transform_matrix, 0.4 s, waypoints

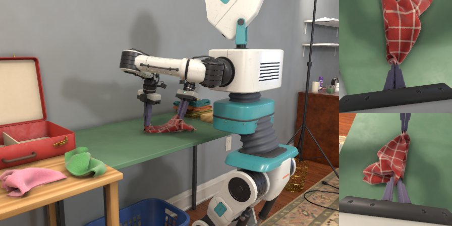R 495 -76 43, 2 42 -91, 100 -4 0, 13. L 512 154 56, 14 0 -99, -99 1 -14, 2. Base. Camera -621 1139 421, 69 -70 -20, -71 -70 0
right matrix: 0.037 0.999 0.022 0.495 0.907 -0.043 0.420 -0.076 0.420 0.005 -0.907 0.043; gripper: 0.013
left matrix: -0.015 -0.990 0.141 0.512 -1.000 0.014 -0.005 0.154 0.003 -0.141 -0.990 0.056; gripper: 0.002
base: 0.000 0.000 0.000

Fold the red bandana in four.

right matrix: 0.037 0.999 0.022 0.494 0.907 -0.043 0.419 -0.078 0.420 0.004 -0.908 0.047
left matrix: -0.015 -0.990 0.141 0.512 -1.000 0.015 -0.005 0.154 0.002 -0.141 -0.990 0.055; gripper: 0.000
